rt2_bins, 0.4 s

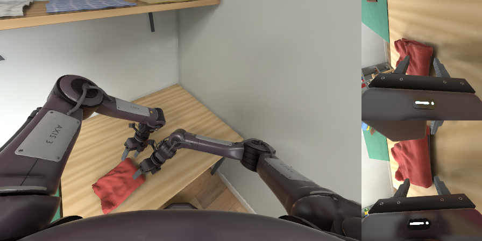R 314 194 857, -28 65 -71, 52 -52 -68, 65. L 398 271 868, -42 53 -74, 52 -53 -68, 64. Base. Head 0 50. Camera 134 1 1485, 64 0 -77, 0 -100 0

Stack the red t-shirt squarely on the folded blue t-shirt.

0 127 130 117 128 129 128 105 125 131 110 128 128 128 107 128 128 128 128 128
